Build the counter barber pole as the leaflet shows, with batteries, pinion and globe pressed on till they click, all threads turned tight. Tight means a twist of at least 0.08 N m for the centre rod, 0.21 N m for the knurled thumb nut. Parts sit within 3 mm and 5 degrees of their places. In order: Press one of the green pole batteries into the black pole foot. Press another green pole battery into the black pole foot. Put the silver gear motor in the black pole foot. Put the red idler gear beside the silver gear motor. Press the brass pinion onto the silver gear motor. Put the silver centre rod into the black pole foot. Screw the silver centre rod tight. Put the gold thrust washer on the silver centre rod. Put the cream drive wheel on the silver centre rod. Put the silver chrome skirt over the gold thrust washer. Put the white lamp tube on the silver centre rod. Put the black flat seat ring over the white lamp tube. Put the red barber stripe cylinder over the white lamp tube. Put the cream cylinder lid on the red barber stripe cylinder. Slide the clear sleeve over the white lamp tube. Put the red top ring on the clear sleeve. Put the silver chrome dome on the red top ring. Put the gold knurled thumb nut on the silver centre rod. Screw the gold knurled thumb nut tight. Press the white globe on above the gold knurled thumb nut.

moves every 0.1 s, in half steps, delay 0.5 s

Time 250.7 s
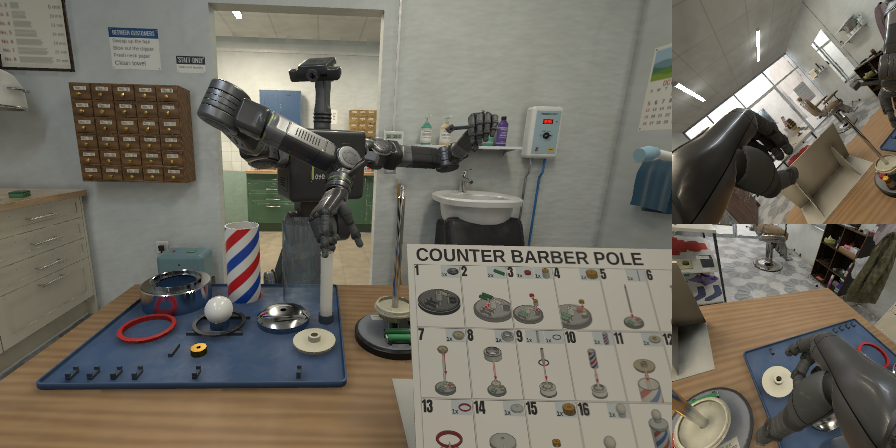C512 R503547420531590470430500428079t515489623i521604624m505562615r490540566l478540559e435474446 L596489484475571435536570562016t515469624i521438625m504438626r488438622l472435609e616502600

hold
hold
hold
hold
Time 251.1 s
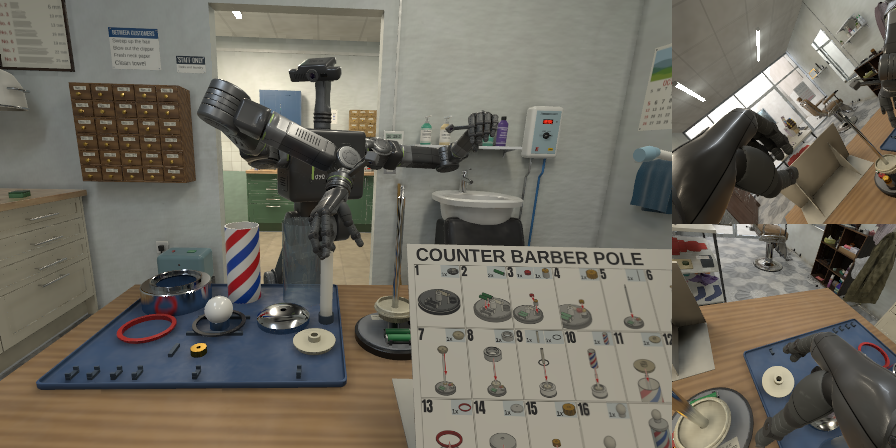C512 R503547420531590470430500428096t515488623i524605625m506604625r490540566l478540559e435474446 L596489484475571435536570562016t515469624i521438625m504438626r488438622l472435609e616502600

hold
hold
hold
hold
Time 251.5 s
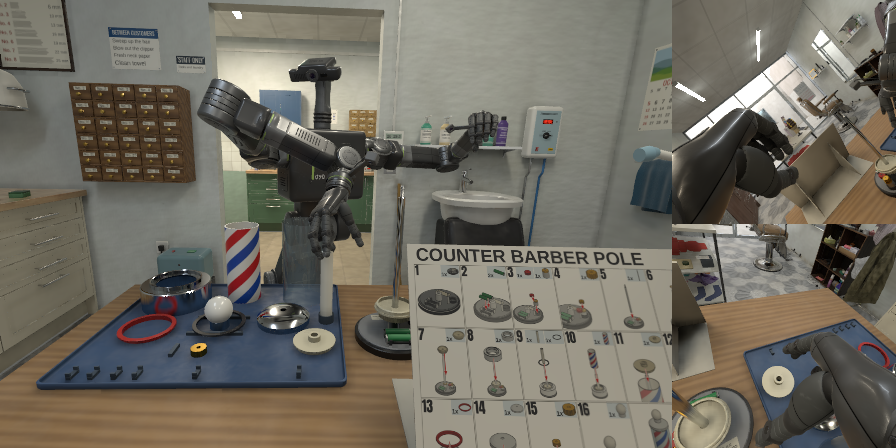C512 R503547420531590470430500428096t515488623i524605625m506606625r490540566l478540559e435474446 L596489484475571435536570562016t515469624i521438625m504438626r488438622l472435609e616502600

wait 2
R484482517t500509502i500496501m500496500
R467466537t500514502i500491501m500490501
R451446559500504500500t500516501i500489500m500487500
R439438570500508500500t500512500m500488500
R434434577501514502500t500510500i500492499m500489500
R429436577500522504500t500512500i500489500m500488500e474452524
R427440573501534506500t500508500i500488500m500488500e493428535
R426444570502546508500i500489500m500490500e510404551
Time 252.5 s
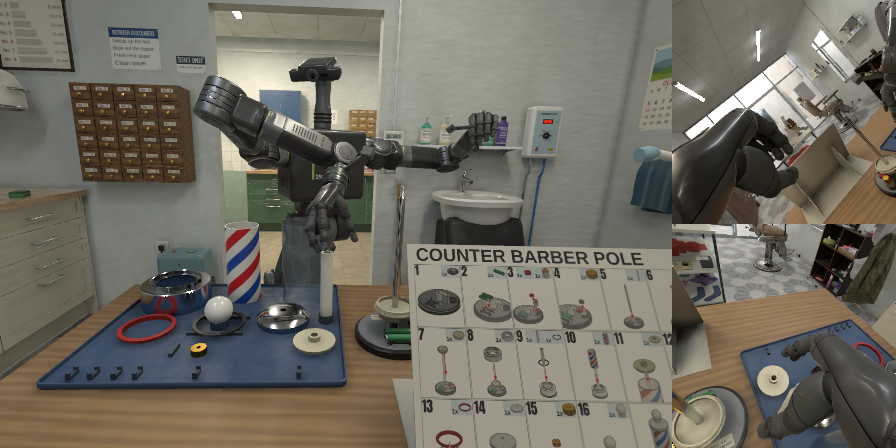C512 R497540427530590469430500429076t515503625i523593626m506595625r490540566l478540559e430470447 L596489483475571435536570562016t515469624i521438625m504438626r488438622l472435609e616502600

R428452562503558510500t500503500i500495500m500495500e525400557
R433462550504566512500i500497500m500497500e528426546
R443476534506570512500t500501500e526462525
R450486521508572512500t500506499i500496499m500495499r500500499l501500499e520488508
